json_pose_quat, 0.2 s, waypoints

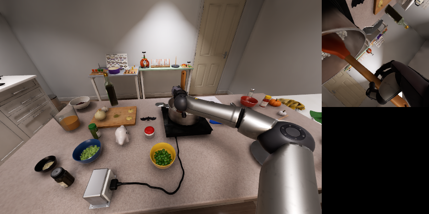R 686 -193 1180, 67 -72 -18, 73 68 -1, 7, tips 14 25 91, 15 52 91, 5 38 53, -8 37 47. Base. Head -6 35. Camera 139 -10 1466, 81 -8 -58, -10 -99 0
{"arm": {"position": [0.686, -0.193, 1.180], "rotation": [0.588, 0.303, 0.704, -0.257], "gripper": 0.007, "thumb": [0.014, 0.025, 0.091], "index": [0.015, 0.052, 0.091], "middle": [0.005, 0.038, 0.053], "ring": [-0.008, 0.037, 0.047]}, "base": [0.000, 0.000, 0.000], "head": [-0.100, 0.617]}

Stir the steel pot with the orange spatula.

{"arm": {"position": [0.659, -0.219, 1.181], "rotation": [0.587, 0.304, 0.705, -0.257], "gripper": 0.000, "thumb": [0.017, 0.048, 0.077], "index": [0.020, 0.029, 0.073]}}
